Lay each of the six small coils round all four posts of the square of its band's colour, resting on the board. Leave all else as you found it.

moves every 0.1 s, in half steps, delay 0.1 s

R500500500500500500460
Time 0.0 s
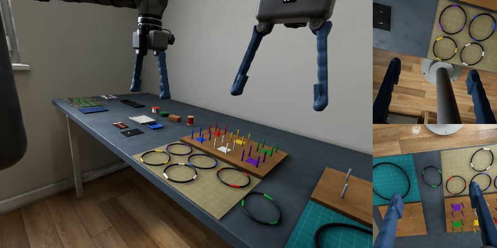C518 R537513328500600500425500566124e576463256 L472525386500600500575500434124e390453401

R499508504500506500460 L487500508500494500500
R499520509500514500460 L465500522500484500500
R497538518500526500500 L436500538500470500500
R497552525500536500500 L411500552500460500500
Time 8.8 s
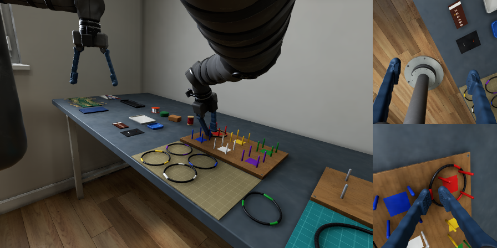C518 R530569431531590531563456564014e523492330 L418525418500600500599500515124e338459392

hold
hold
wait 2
R498472499
R493444495500502500508
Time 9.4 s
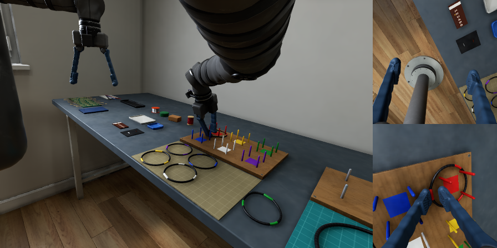C518 R531569431531590531563456564014e523492330 L418525418500600500599500515124e338459392

R479422485499508504500
R462420471498518513500
R444438458496528519500
R433460450494536525500
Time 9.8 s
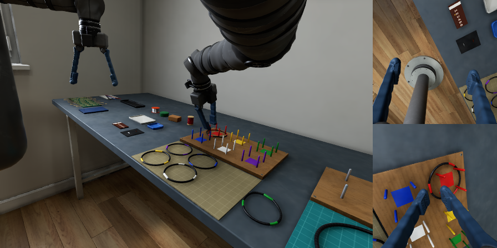C518 R527558428529591530567458561022e527487329 L418525418500600500599500515124e338459392

R425482444495542528500
R421492442492546529500
R420498440492546529500e505510496
R418500442490546527500
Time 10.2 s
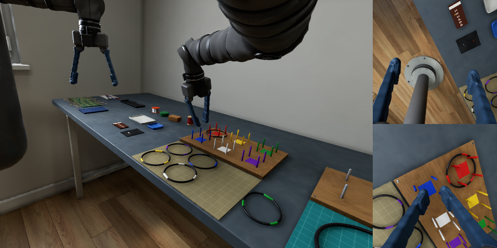C518 R516555420522595522584470545022e531483328 L418525418500600500599500515124e338459392

R418506442489548526500
R421508442487548525500
R418516442487548525500
R418522442487548522500
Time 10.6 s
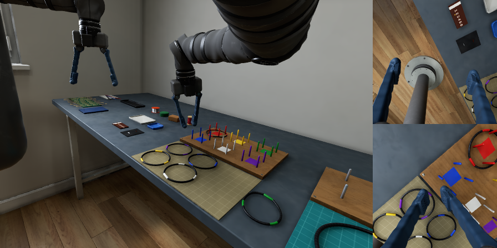C518 R504555411513598513596484524022e531485327 L418525418500600500599500515124e338459392

R422524444486546520500
R425524447486544520500
R438522453487536515500
R451518462489530512500
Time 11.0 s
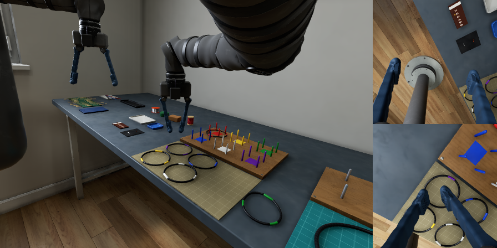C518 R492559403504600504600496500022e530489327 L418525418500600500599500515124e338459392

R467512477
hold
hold
R498500499499502502500
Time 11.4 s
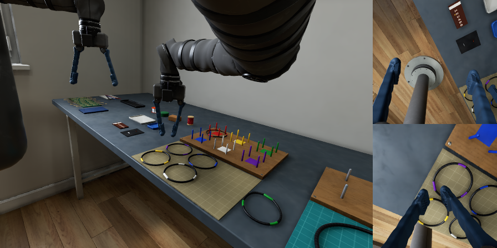C518 R487561399501600500600499490022e529492327 L418525418500600500599500515124e338459392

hold
hold
R504522498500498500500
R507544497500496500500
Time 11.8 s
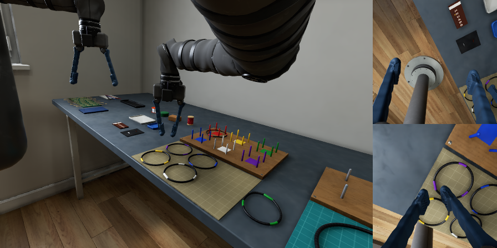C518 R487561399500600500599500489022e529492327 L418525418500600500599500515124e338459392

R507560497e494540491
R506564499500496500500
R503556500
R501548498
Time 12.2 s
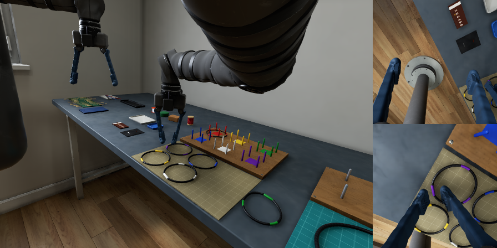C518 R488569399500600500600500491022e528497326 L418525418500600500599500515124e338459392

R501534498
R500522500500500500478
R500512500
R500514500
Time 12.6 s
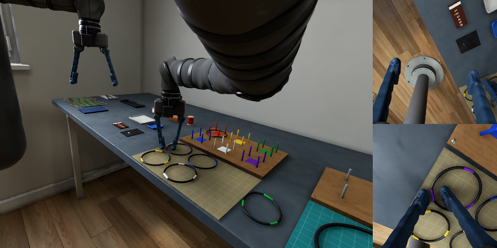C518 R488573399500600500600500492022e527500325 L418525418500600500599500515124e338459392

hold
hold
hold
hold
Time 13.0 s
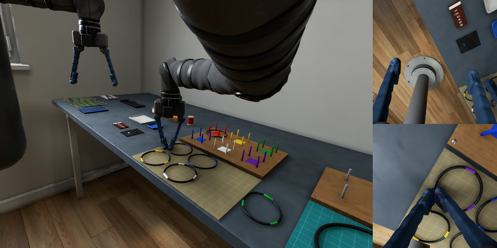C518 R488574399500600500600500492003e526500325 L418525418500600500599500515124e338459392

hold
R506482499
R513452499
R527414497500502500500
R540384496
R550370491500506500500
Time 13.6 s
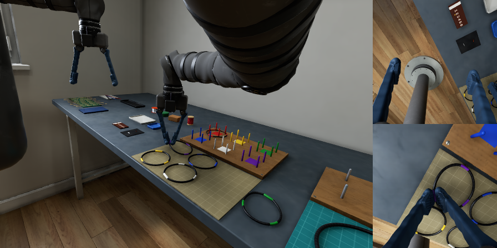C518 R490567399500600500600500492003e529497325 L418525418500600500599500515124e338459392

R560366488500512500500e552424485
R577376481500522500500
R596396475497530500500
R618430469497538500500
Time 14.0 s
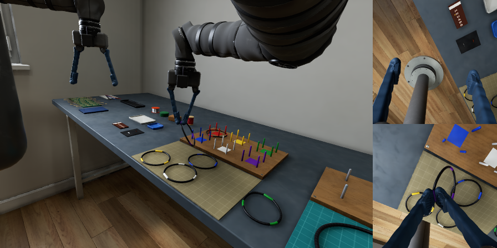C518 R499547397500600501599500485003e537486323 L418525418500600500599500515124e338459392

R635462466497542500500
R643486464500546500500
R647498462500546500500
R644504463500546500500e558508436
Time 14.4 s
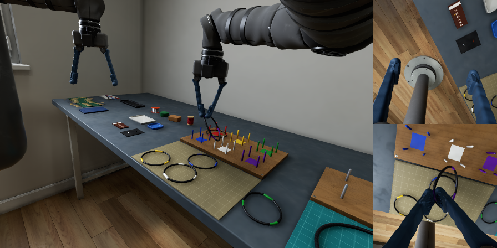C518 R520540392500600500593500463003e548481315 L418525418500600500599500515124e338459392

R641508463498546499500e550510440
R638510465498544499500
R632510466500542497500
R614510471501536498500
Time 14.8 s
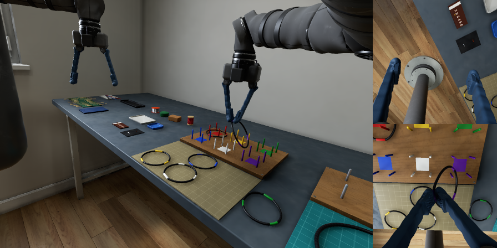C518 R541542386499600500582500442003e556482305 L418525418500600500599500515124e338459392

R592508474501528498500
R560506484500518500500
hold
hold
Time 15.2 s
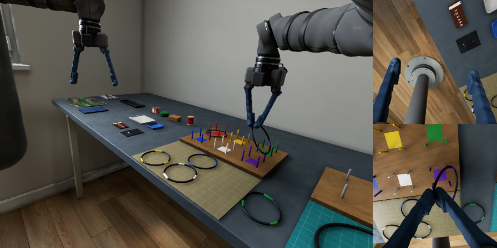C518 R555543382500600500572500431003e561483299 L418525418500600500599500515124e338459392

hold
hold
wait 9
R500520500
R502540501
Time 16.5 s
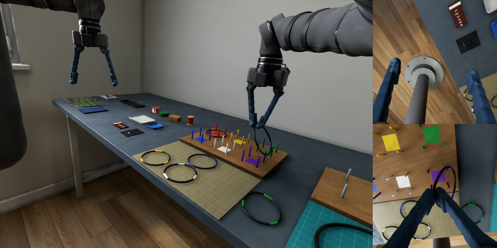C518 R556543382500600500572500430003e561482299 L418525418500600500599500515124e338459392

R498556503
R493560510
R484556516
R478550521
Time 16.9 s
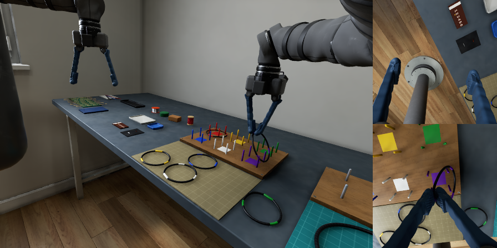C518 R556550383500600500572500430003e560486300 L418525418500600500599500515124e338459392

R474544526
R474538526
R477534525
R479534519
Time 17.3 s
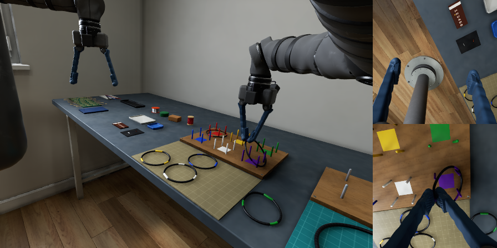C518 R552557386500600500572500430003e557490303 L418525418500600500599500515124e338459392

R485538514
R491540509
R497542505
R499542502500502500510
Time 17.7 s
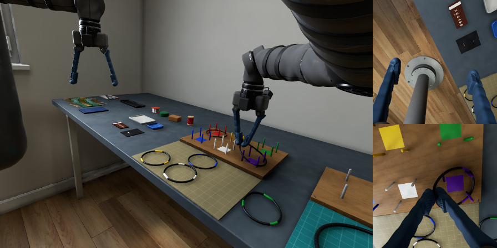C518 R550562389500600500572500430003e554493306 L418525418500600500599500515124e338459392

R500542500500500500508
R501538498
R502528497
hold
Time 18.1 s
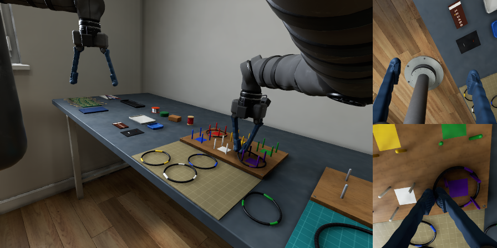C518 R549569389500600500571500430003e552496306 L418525418500600500599500515124e338459392

hold
R500502500
hold
hold
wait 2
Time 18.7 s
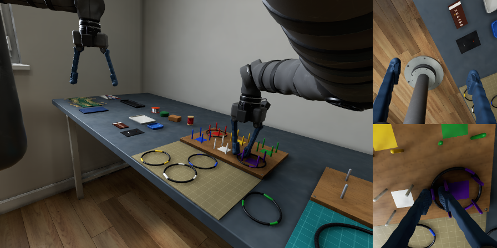C518 R550571389500600500572500430014e552497306 L418525418500600500599500515124e338459392

R500474500
R498446499500500500508e511480495
R493418495500498500500
R480408486500492500500
R450424467500480500500
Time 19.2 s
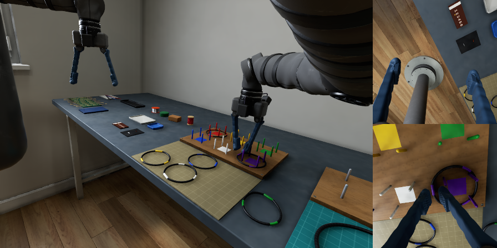C518 R549565389500600500572500430021e553495305 L418525418500600500599500515124e338459392

R419452448500468500500
R401488435500462500500
R400514434497462500500
R414530441497466500500
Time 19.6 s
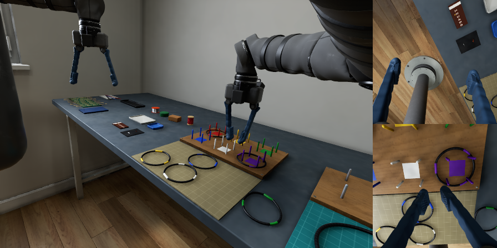C518 R540555383501600501580500440022e558491301 L418525418500600500599500515124e338459392

R432536454499474502500
R456528472499484502500
R477518484
hold
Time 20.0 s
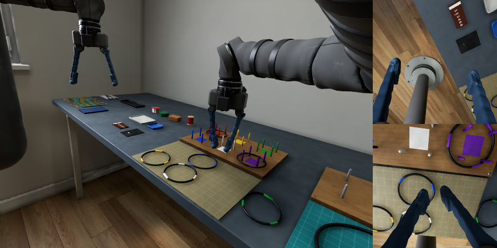C518 R528560375501600501588500453022e559494297 L418525418500600500599500515124e338459392

hold
hold
hold
R496520502500496500500
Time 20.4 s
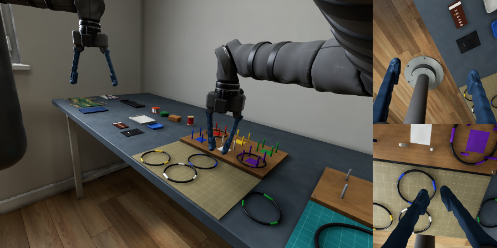C518 R527561374500600500589500454022e559495297 L418525418500600500599500515124e338459392

R492542504500494500500
R490560503500492500500
R492564504
R496556502500496500500
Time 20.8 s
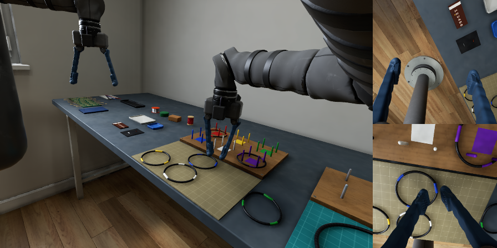C518 R526567375500600500590500457022e558497297 L418525418500600500599500515124e338459392

R497548500
R499532502
R500522500500500500478
R500512500
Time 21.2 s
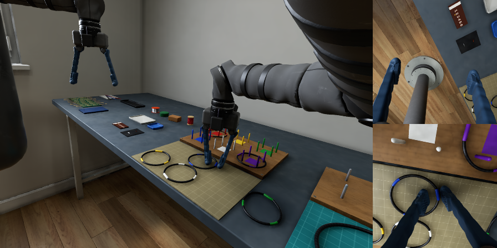C518 R526573375500600500591500458022e557501298 L418525418500600500599500515124e338459392

R500514500
hold
hold
hold
hold
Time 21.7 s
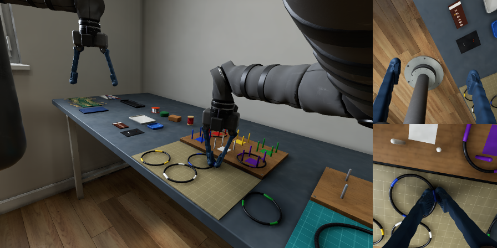C518 R526574375500600500591500458003e556501298 L418525418500600500599500515124e338459392

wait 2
R496482499
R489452502e503482507
R477414511
R472384519500502500500
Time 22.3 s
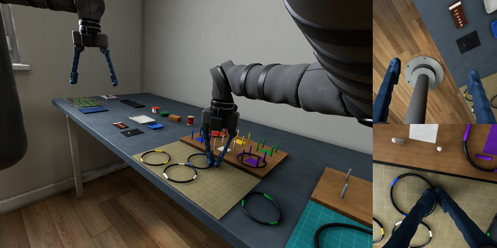C518 R525572375500600500591500458003e557501298 L418525418500600500599500515124e338459392

R473366528500504500500
R481360538500506500500
R488374562499514502500
R494398591499522502500
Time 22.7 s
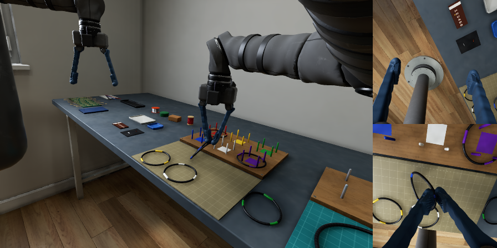C518 R521554379500600501590500456003e557491303 L418525418500600500599500515124e338459392

R494436619499528502500
R497468635501532498500
R498494641501534498500
R498508638502534497500
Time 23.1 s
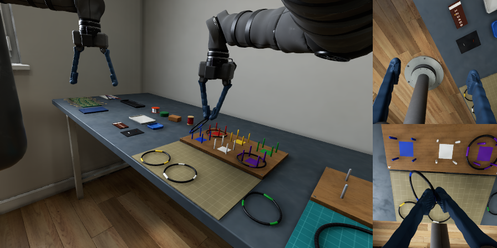C518 R521541394499600499584500445003e547482316 L418525418500600500599500515124e338459392

R499512619502530497500
R499514595502524497500
R500510562
R501506533504508498500
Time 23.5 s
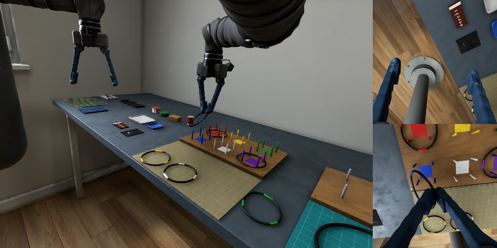C518 R520542413499600498574500432003e526478331 L418525418500600500599500515124e338459392

hold
hold
hold
hold
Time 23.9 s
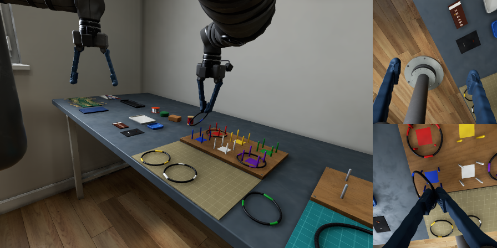C518 R520543417500600500571500430003e520478334 L418525418500600500599500515124e338459392

hold
R499520502
R497540500
R502556497
R509560491
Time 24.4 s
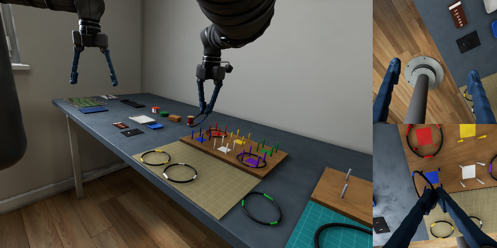C518 R520545418500600500571500430003e519479334 L418525418500600500599500515124e338459392

R516556484
R522552479
R526544474
R529538474
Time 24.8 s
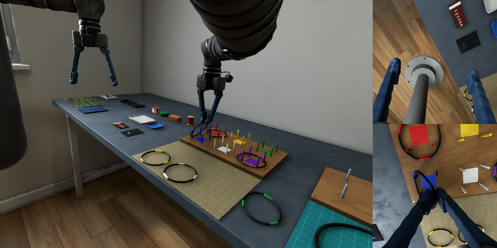C518 R522554416500600500571500430003e521484332 L418525418500600500599500515124e338459392

R525534476
R521534478e523530482
R515536486
R509540491
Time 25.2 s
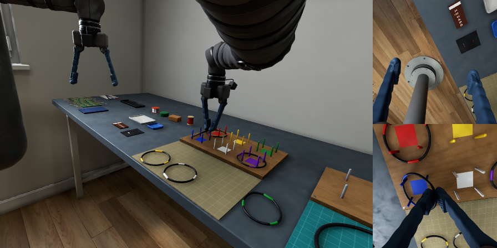C518 R526559412500600500571500430003e527488328 L418525418500600500599500515124e338459392

R505542496
R501542498500500500510
R499542502500500500508
R497540500
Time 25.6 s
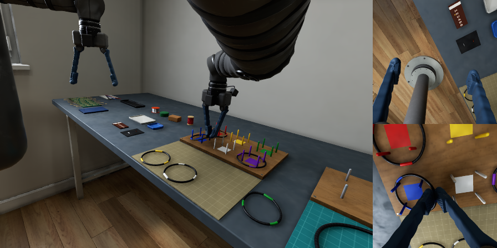C518 R527566411500600500571500430003e527492328 L418525418500600500599500515124e338459392

R499528502
hold
hold
hold
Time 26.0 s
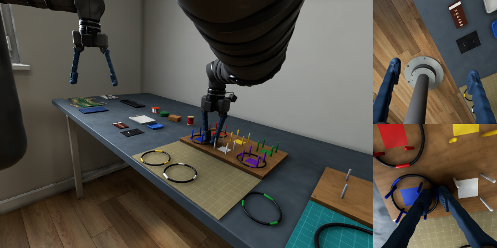C518 R527570411500600500571500430014e525494328 L418525418500600500599500515124e338459392

hold
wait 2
R500472500
R497444500500502500508
R485416494500508500500
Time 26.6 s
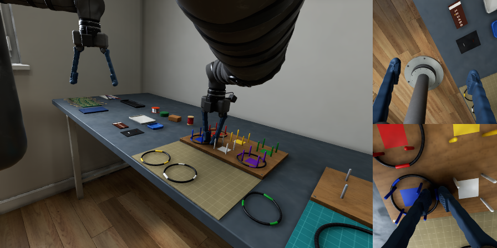C518 R527570411500600500571500430014e525494328 L418525418500600500599500515124e338459392

R469410485500516500500
R443426474500530500500
R421454463498540499500e536488481
R405480457497548500500
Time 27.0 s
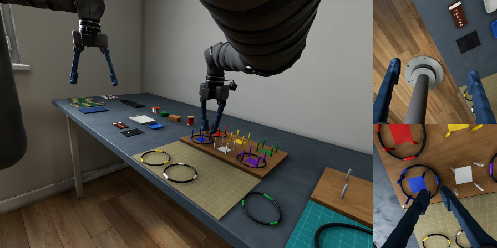C518 R523558410500600501566501425022e531489326 L418525418500600500599500515124e338459392

R398498454497552500500e516508487
R397508451499554502500e510514490
R396516453499556502500e502520494
R394518452499554502500e497518498
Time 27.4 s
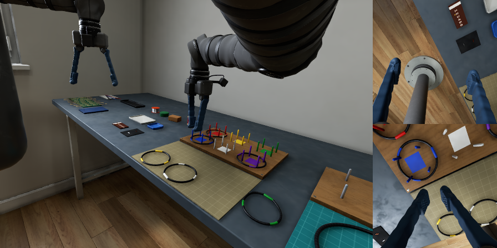C518 R508556403501600501545500410022e535490324 L418525418500600500599500515124e338459392

R396520453499554502500e490520500
R399520455499552502500e486518502
R405520457499550502500e484514506
R418516464499542502500e483512507
